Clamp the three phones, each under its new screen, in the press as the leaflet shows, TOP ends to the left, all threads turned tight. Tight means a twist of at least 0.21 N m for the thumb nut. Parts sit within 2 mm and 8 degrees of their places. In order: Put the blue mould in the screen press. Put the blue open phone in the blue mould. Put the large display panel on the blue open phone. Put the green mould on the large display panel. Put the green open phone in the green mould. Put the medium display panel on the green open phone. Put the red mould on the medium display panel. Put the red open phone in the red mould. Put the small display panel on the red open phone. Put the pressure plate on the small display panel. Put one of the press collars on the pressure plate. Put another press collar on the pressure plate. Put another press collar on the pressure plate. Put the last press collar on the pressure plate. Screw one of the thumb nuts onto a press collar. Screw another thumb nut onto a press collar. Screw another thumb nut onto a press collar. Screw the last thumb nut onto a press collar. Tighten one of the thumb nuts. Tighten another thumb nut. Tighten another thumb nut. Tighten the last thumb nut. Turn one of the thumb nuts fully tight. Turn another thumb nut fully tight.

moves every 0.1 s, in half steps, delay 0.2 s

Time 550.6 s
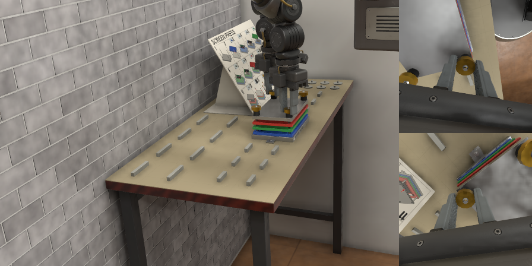C520 R550618652500600500562500422028e590524690 L555618603500600500558500418028e512512581

R500500500500502500514 L500500500500500500514
hold
hold
R500500500500502500500
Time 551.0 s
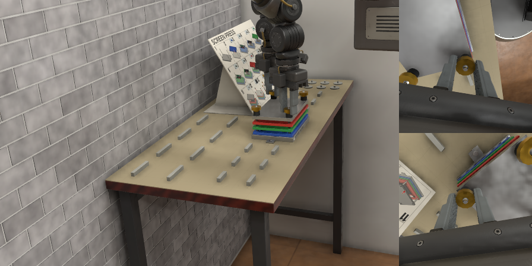C520 R550618652500600500561500421028e590524690 L555618603500600500558500418028e512512581

hold
hold
R500492500500472500500 L500492500500474500500
R500482500500442500500 L500484500500446500500
